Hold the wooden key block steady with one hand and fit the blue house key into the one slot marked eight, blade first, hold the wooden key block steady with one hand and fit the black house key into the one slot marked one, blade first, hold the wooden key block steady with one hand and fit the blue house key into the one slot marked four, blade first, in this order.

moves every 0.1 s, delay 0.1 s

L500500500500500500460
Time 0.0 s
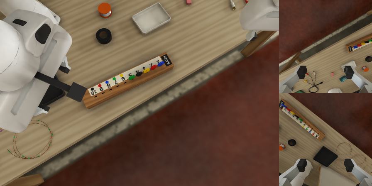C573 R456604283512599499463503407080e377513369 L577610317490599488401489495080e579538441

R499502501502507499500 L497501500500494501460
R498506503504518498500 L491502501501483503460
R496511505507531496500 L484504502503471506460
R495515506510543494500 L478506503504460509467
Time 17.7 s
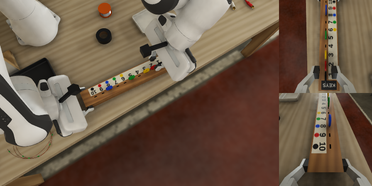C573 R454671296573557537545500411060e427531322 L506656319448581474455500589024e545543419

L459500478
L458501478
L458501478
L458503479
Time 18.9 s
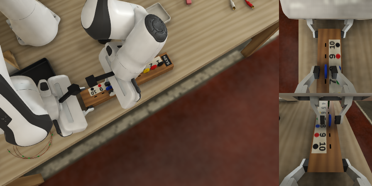C573 R454671296573557537545500411060e427531322 L472664302448581474455500589024e526562408

hold
L501500500500500500476
hold
L500500500
hold
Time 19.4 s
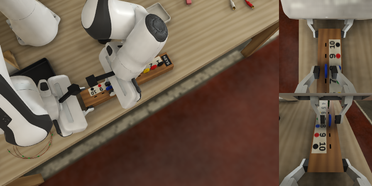C573 R454671296573557537545500411060e427531322 L473664302448581473455500589017e526562408

hold
hold
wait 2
L500495500
L500488500
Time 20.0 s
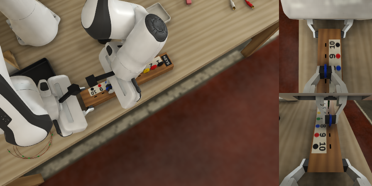C573 R454671296573557537545500411060e427531322 L473664302448581473455500589004e526562408

L500478499
L501472500
L507470504
L515472508
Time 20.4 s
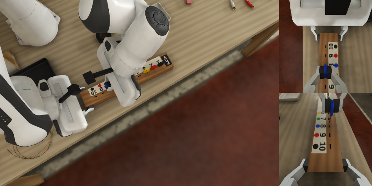C573 R454671296573557537545500411060e427531322 L473655302448581473454500589004e526556410

L527477513
L536483519
L542491522
L542500522
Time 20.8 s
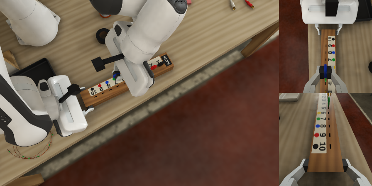C573 R454671296573557537545500411060e427531322 L486644309448581472454501589004e535542419

L531511517
L518520510
L507523505
R500500500 L503520501
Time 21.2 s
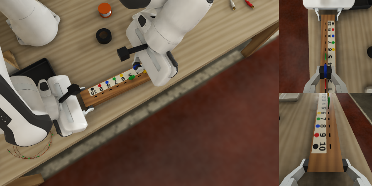C573 R454671296573557537545500411060e427531322 L497648314448581473455500589004e539541420

L501511500
hold
hold
L500500500
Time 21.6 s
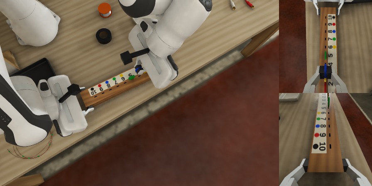C573 R454671296573557537545500411060e427531322 L497654315448581473455500589004e540544418

hold
L500502500
L500505500
L500506500
L500506500
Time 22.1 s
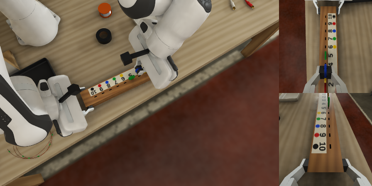C573 R454671296573557537545500411060e427531322 L497655315448581474455500589004e540545417

L500506500
L500506500
L500505499
L500505500
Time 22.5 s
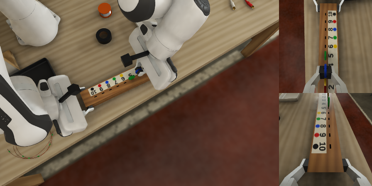C573 R454671296573557537545500411060e427531322 L497658315448581473455500589004e540546416

L500506500
L500506500
L500506500
L500505500
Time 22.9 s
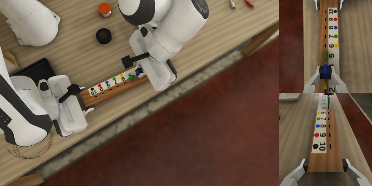C573 R454671296573557537545500411060e427531322 L497660315448581473455500589004e541548415

L500505500
L500505500
L500506500
L500506500
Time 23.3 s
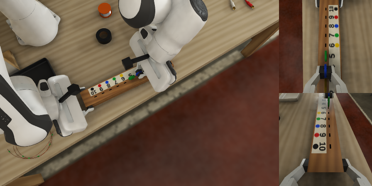C573 R454671296573557537545500411060e427531322 L498662315448581473455500589004e541549414

L500504500
L500501500
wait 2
L500501500500500500520
hold
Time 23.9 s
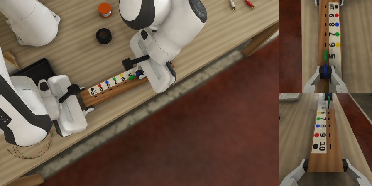C573 R454671296573557537545500411060e427531322 L498664315448581473455500589004e541550413

hold
hold
hold
hold
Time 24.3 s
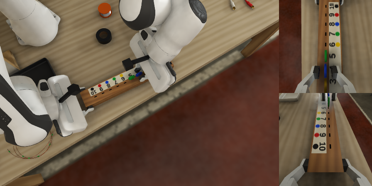C573 R454671296573557537545500411060e427531322 L498664315448581473455500589024e541550413

R500500500499500500520 L500497500
L500491500
L501482500
L503473502
L508467504500500500540
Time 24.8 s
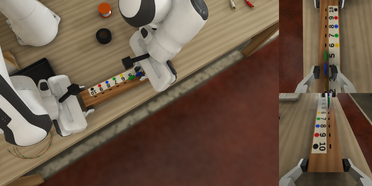C573 R454671296573557537545500411076e427531322 L498660315448581473454500589024e541547415

L515463507500500500540
R499498499 L521462511501500500540
R495492497 L527464514501501500540
R491484495 L532468516501501500537
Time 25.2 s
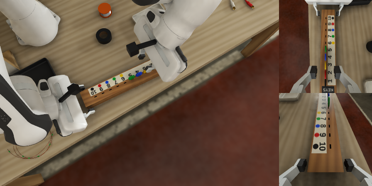C573 R454671296573557537545500411080e426530323 L505642319448581473454500589050e542533427

R486475493 L535474517
R483467492 L534479517
R484463491 L530485516
R486464493 L525489513
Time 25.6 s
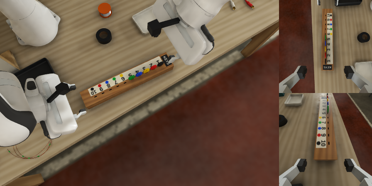C573 R448661293573557536545499411080e419524328 L517633325448581473455500589080e544527435

R489472495 L518493509
R500501500 L498500499500500500500
hold
R499500499
